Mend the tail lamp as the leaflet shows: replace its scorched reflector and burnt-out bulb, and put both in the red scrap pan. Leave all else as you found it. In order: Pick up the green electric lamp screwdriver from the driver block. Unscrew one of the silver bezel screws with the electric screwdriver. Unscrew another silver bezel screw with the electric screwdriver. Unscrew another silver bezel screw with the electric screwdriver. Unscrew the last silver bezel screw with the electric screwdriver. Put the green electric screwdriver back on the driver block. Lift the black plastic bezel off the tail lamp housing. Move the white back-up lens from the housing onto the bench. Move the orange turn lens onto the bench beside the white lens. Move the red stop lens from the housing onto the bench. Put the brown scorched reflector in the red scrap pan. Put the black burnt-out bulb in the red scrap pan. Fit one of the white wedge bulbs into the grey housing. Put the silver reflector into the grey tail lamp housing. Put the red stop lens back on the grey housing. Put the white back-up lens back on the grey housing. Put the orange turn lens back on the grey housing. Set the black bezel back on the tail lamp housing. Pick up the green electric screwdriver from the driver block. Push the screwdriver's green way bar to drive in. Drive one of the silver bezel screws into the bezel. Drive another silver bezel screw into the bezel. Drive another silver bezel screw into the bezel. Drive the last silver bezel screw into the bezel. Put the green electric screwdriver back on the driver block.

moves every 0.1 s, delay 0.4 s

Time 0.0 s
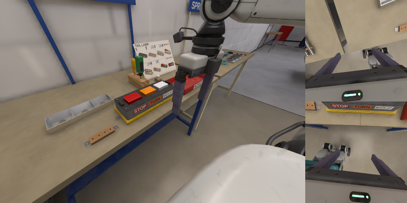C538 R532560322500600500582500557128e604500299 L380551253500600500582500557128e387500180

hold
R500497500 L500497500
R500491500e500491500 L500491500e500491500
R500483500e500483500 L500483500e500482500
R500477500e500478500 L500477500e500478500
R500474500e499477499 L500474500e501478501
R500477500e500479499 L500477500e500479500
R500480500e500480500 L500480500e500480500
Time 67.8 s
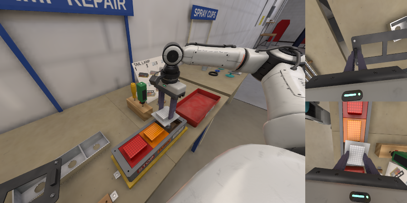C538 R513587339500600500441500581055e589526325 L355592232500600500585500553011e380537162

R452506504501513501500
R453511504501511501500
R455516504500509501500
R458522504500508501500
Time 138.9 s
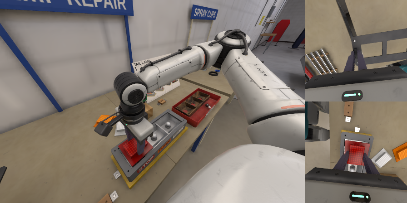C538 R482598304494600505432492573055e553516333 L340571218500600500585500553011e380533162

R500504500497500497500
R500503501
hold
R500501500500500500500
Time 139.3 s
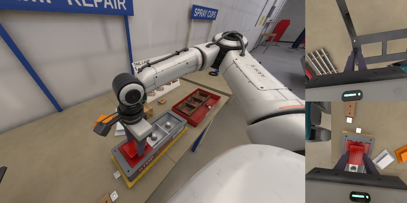C538 R483599303497600501432497573055e552517333 L340571218500600500585500553011e380533162

hold
R500501500500500500517
hold
hold
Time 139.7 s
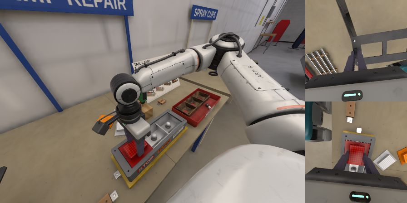C538 R483600303500600500432500573055e551518333 L340571218500600500585500553011e380533162

hold
hold
hold
hold
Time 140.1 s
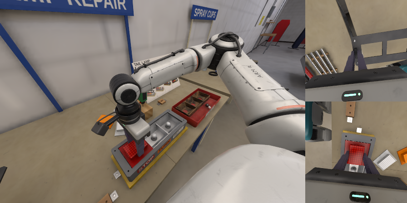C538 R483600303500600500432500573057e550518333 L340571218500600500585500553011e380533162

hold
R500487500
R499475503500501500500
R492475515500506500500
R484483528500511500500e496494498
R479491537500514500500e491497499
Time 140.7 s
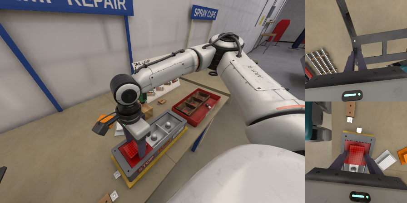C538 R483600303500600500432500573072e551518333 L340571218500600500585500553011e380533162

R477498540500514500500e487501500
R477503541500514500500e484504500
R477507541501515500500
R478513540501515500500
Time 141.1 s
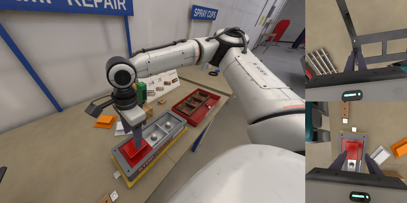C538 R479590310499600500438500579072e551515332 L340571218500600500585500553011e380533162

R479519538501515500500
R482525532501514500500
R486530525501513500500e483514500
R491529516501511501500
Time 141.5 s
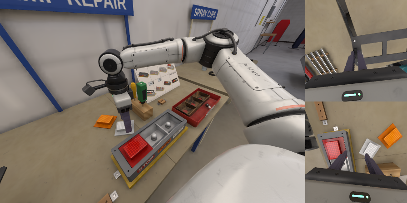C538 R469591327500600499457501590072e544516332 L340571218500600500585500553011e380533162

R496524508501508501500
R499514503501504500500
R499505500
hold
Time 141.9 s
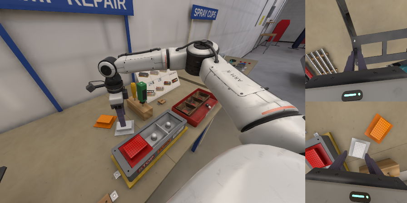C538 R461601341501600499477501597072e535523333 L340571218500600500585500553011e380533162

hold
R500509500
R500518500500500501500
R500521499
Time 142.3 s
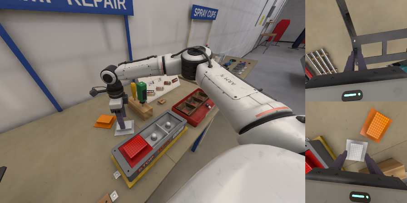C538 R460608344500600500485500599072e533526333 L340571218500600500585500553011e380533162

R500518500
R499510500
R499503500
hold
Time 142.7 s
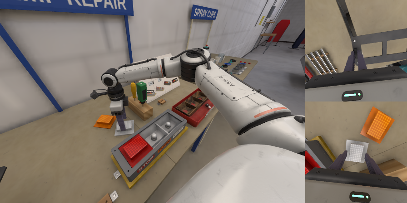C538 R460612343500600500485500599072e533528333 L340571218500600500585500553011e380533162

R501500500500500500478
hold
hold
hold
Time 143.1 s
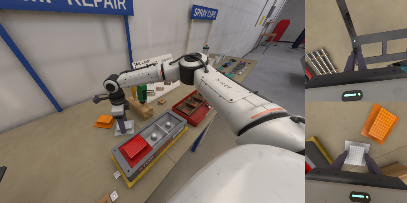C538 R460617343500600500485500599072e532531334 L340571218500600500585500553011e380533162

hold
hold
hold
hold
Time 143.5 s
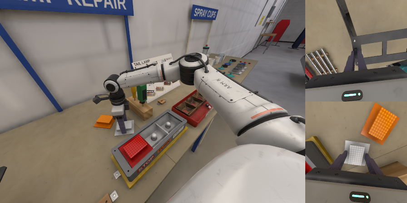C538 R460617343500600500485500599068e533531334 L340571218500600500585500553011e380533162

R500492500500500500493
R500484500e501487498
R502473499500500500504e504482498
R506465499500499500500
R516460499500498500500
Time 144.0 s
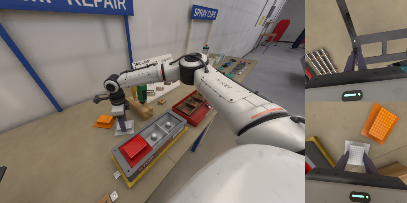C538 R460616343500600500485500599055e533531334 L340571218500600500585500553011e380533162

R527459498501496500500
R537464497501494500500
R543471497500492500500e544486499
R548479497500490499500e548491497
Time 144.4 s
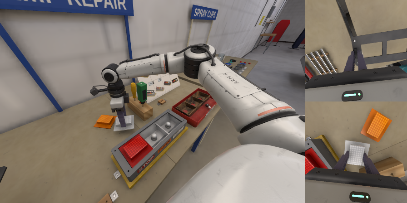C538 R462604343499600500484500599055e535525333 L340571218500600500585500553011e380533162

R551486496501488499500e550497495
R552492496501486500500e553504492
R553496496501485500500e554509489
R552500496502483500500e553513486
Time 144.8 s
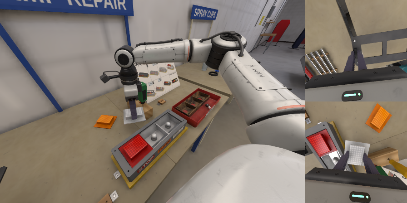C538 R476590342498600502476498597055e552518333 L340571218500600500585500553011e380533162

R549503497502482500500
R543508497501483500500
R535512497501484501500
R521518498501490500500
